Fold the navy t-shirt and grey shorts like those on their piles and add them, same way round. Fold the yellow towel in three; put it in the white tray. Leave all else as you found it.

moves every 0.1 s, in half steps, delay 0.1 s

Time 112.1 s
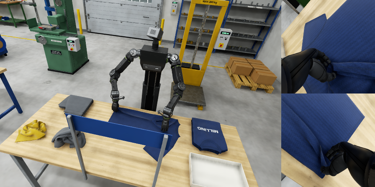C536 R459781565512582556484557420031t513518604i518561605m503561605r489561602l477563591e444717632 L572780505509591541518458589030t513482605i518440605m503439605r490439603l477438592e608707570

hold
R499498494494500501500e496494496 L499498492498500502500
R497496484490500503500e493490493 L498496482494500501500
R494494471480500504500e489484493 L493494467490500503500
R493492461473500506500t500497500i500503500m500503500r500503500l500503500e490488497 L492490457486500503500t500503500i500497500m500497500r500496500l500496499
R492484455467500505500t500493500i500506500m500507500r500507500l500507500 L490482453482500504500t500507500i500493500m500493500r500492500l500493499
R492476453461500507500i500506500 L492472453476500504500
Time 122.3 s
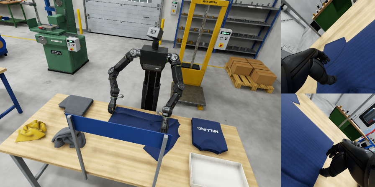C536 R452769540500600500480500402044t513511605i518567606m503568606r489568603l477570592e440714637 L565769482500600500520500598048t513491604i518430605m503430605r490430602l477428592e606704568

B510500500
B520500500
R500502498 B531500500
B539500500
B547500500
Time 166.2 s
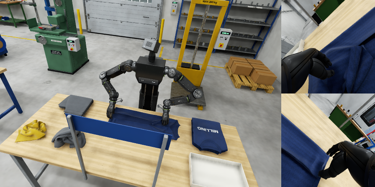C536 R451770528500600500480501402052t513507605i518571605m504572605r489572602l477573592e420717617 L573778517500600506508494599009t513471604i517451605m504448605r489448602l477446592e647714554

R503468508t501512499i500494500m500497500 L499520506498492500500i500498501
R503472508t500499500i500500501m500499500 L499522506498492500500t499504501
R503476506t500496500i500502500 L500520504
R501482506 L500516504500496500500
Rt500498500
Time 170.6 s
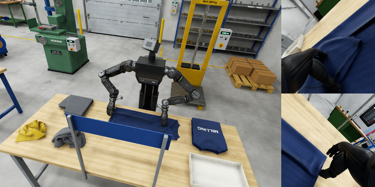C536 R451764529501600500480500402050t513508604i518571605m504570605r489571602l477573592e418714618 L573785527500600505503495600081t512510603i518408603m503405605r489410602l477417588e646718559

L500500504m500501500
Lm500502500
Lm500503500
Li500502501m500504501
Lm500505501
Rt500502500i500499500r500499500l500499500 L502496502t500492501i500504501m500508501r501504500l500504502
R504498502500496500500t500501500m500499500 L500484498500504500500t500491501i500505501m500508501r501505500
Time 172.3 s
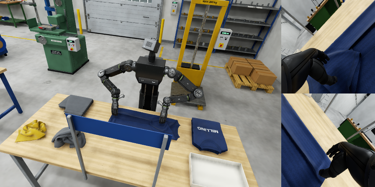C536 R462764531499600500512500401048t513509604i518570605m504570605r489571602l477572592e417713616 L567770520501600503534497594048t512489604i518427605m503430605r490430602l477428592e648711553

R559498513500468498500 L460478470498540502500t500503500i500504500
R561498513500468500500 L458480470498540502500t500502500i500503500
R561498515500468500500 L458482470498540502500
R561500515500466500500 L456486470498540502500
R563500516500466498500 L456488470498540502500e479494462
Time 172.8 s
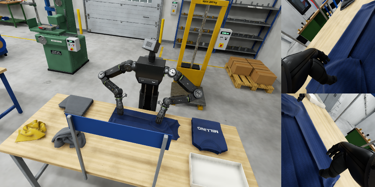C536 R474764533499600500533501406048t513509604i518570605m504570605r489571602l477572592e419716613 L559767514501600502558498581048t512491604i518430605m503430605r490430602l476428591e645710547

R563500514500466498500 L456490470498540502500
R563498514500466498500 L456492470498540502500
R563500514500466500500 L456494472498540502500
R565500514500466500500 L456496472498540502500
R565500514500464500500 L456498472498540502500
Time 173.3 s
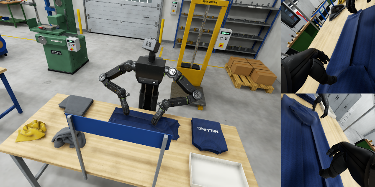C536 R486764536499600500554501416048t513509604i518570605m504570605r489571602l477572592e422721608 L550765508500600500578499563048t512491604i518430605m503430605r490430602l476428591e640710540

R565500512500464498500 L456498472500540502500
R565500512500464498500 L456498472500540500500
R565502512500464498500 L454498472500540500500
R567502514500464500500 L452498474500540500500
R569502514500462500500 L452500474500540502500
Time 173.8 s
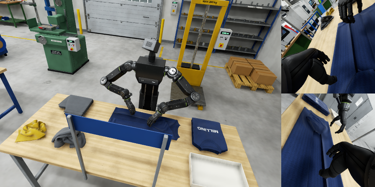C536 R499764538500600500573501431048t513509604i518570605m504570605r489571602l477572592e426726601 L541766502500600500592499539048t512491604i518430605m503430605r490430602l476428591e632709531

R571502514500462500500 L452500474500540502500
R571502512500464498500 L452500474500540502500
R571504512500464498500 L450500472498540500500
R571504512500464498500 L450500474498542500500
R571504512500464500500 L448500473500542500500
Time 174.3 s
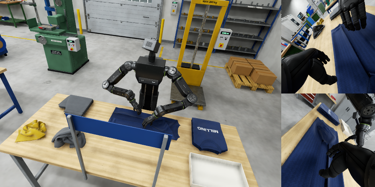C536 R513765540500600500587500451048t513509604i518570605m504570605r489571602l477572592e434732593 L532766496500600500599500513048t512491604i518430605m503430605r490430602l476428591e621709524

R571504512500464500500 L448500475500540500500
R569504512500466500500 L450500476500538502500
R563504512500468500500 L454500478498534502500
R553502511500474498500 L463500483498528502500
R539502507500480500500 L471500489498520500500
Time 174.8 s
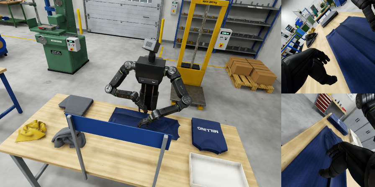C536 R526766541499600500596501473048t513509604i518570605m504570605r489571602l477572592e442736584 L522766491500600500599500487048t512491604i518430605m503430605r490430602l476428591e609710518

R526500506 L482500494500512500500
L490500499500506500500
hold
L500498502
hold
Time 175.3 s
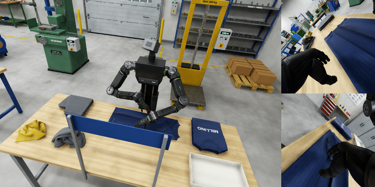C536 R530767542499600500598501479048t513509604i518570605m504570605r489571602l477572592e444737581 L519767490500600500598500480048t512491604i518430605m503430605r490430602l476428591e605710518

hold
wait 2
B499497500
B498489500
B496477501
B495464501
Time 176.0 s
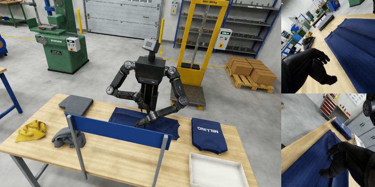C536 R527767543499600500598501479048t513509604i518570605m504570605r489571602l477572592e440737583 L516767491499600501598501480048t512491604i518430605m503430605r490430602l476428591e601710519

B493454501
B492446502
B490439502
B489434502
B489433502
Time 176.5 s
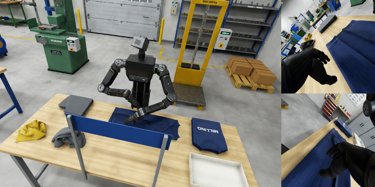C536 R500767554499600500598501480048t513509604i518570605m504570605r489571602l477572592e414737593 L489767502500600500598500481048t512491604i518430605m503430605r490430602l476428591e575710530

B490434502
B490436502
B490440502
B492448502
B493457501
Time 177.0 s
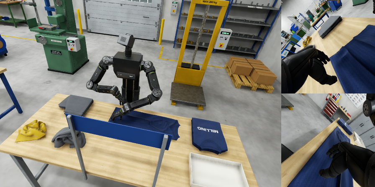C536 R470767565500600500598500481048t513509604i518570605m504570605r489571602l477572592e384737603 L459767513500600500598500481048t512491604i518430605m503430605r490430602l476428591e546710542

R506500501500500500500 B495467501
B497479501
B499491500
hold
hold
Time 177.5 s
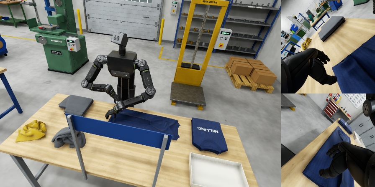C536 R461767569500600500598500481048t513509604i518570605m504570605r489571602l477572592e375737607 L451767516500600500598500481048t512491604i518430605m503430605r490430602l476428591e537710545

hold
hold
hold
hold
hold
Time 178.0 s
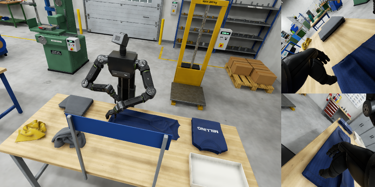C536 R461767569500600500598500481048t513509604i518570605m504570605r489571602l477572592e375737607 L451767516500600500598500481048t512491604i518430605m503430605r490430602l476428591e537710545

hold
R498510504 L498510504
R493522505498500498500 L492522505498500498500
R487542507498500496500 L485542507498502496500
R483556509499502494500 L481556508499502494500
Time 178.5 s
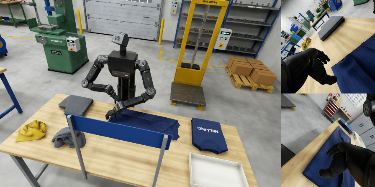C536 R461769569501600500598499481048t513509604i518570605m504570605r489571602l477572592e374737609 L450769516500600500598500481048t512491604i518430605m503430605r490430602l476428591e535711545

R481568510499502494500 L477566510499502492500
R481570512499502494500 L477568510499502492500
R483562511 L479560508497502494500
R487548509498500496500 L485548507496502496500
R492530505 L492530505
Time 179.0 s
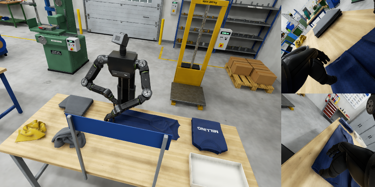C536 R457782570504600499598496480048t513509604i518570605m504570605r489571602l477572592e371737615 L446782518505600499598495480048t512491604i518430605m503430605r490430602l476428591e528716547

R496516504
hold
L500500502
L500500502
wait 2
R500502502 L502500502
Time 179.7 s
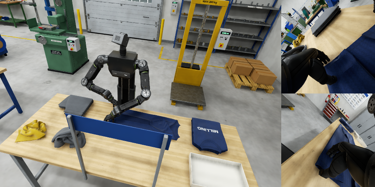C536 R457784571505600499598495480048t513509604i518570605m504570605r489571602l477572592e371737616 L446784518506600499598494480048t512491604i518430605m503430605r490430602l476428591e526717547

R500504502 L502504502
R502506502 L502506502
R502506502 L500506502
R502506502 L500506502
R502506502 L502506502
R502506502 L502508502
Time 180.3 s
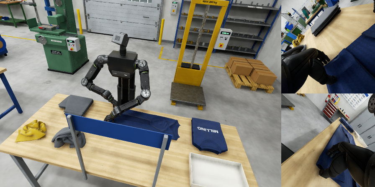C536 R457785571505600499598495480048t513509604i518570605m504570605r489571602l477572592e371737616 L446785518506600499598494480048t512491604i518430605m503430605r490430602l476428591e526718547

R502506502 L502508502
R500506500 L502508502
R500506500t500503500i500497500m500498500r500497500l500497500 L502508500t500498500i500503500m500502500r500503500l500503500
R500508502t500508500i500496500r500494500l500494500 Lt501492500i500504500r500506500l500506500
R500506502t501516498i500492499m500496499r500494500 L502506500t501484498i500508499m500504499
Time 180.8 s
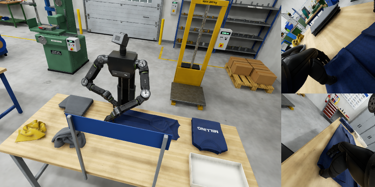C536 R457786571505600499598495480046t513510605i517569605m504569605r489569602l477570592e371738616 L446786518505600498598494480047t512491604i518431605m503431605r490432602l477430591e525718548

Rt501522496i500488499m500494499r500495500l500496500 Lt502477496i499512499m500506499r500504500l500504500
Rt501519496i500488499m500493500r500495500l500496500 Lt501480496i500512499m500507499r500504500l500504500
Rt500509498m500494500r500494500l500494500 Li500508499m500506500r500505500l500505500
Rt500501500m500495500r500494500l500494500 Lt500494499i500505499m500505500r500507500l500507500
Rt500496502i500497500m500498501r500498500l500497500 Lt500500501i500503500r500506500l500506500
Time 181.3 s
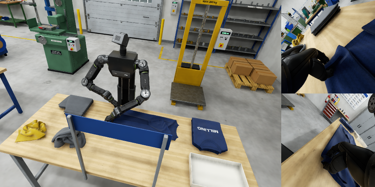C536 R457786571506600499598494480014t514532601i517558604m504560604r489559602l477561592e371738616 L446787518505600499598494480016t514470601i518442604m503440604r490439602l476438591e525718548

Rt499490503i500501501m500501501r500502500l500502500 Lt499503501i500501500r500505500l500505500
Rt499487503i500504501m500503501r500504500l500504500 Lt499503502r500504500
Rt499489502l500504500 Lt499504502i500500501m500501501l500502500
Rt500492501i500504501m500503501r500502500 Lt499505502
Rt500493500i500504500 Lr500501500l500502500
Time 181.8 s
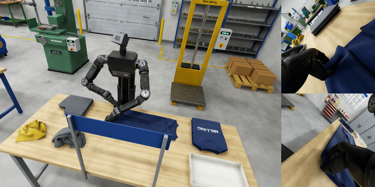C536 R457786571506600499598494480026t512521604i517559605m504560605r489561602l477563592e371738616 L446786518506600498598494480016t513472603i518443605m503442605r490446602l476444591e525718548

Ri500504500 Lm500502500r500502500
Rt500499500i501500500m500499501r500497500l500497500 Ll500502500
Rt501506499i500497500r500494500l500494500 Lt499505501m500501500r500499500l500499500
Rt501514497i500493499m500498499 Lt499506501i500498500m500498500r500496500l500495500
Rt502521495i500490498m500496499 Lt499507501r500493500l500493500
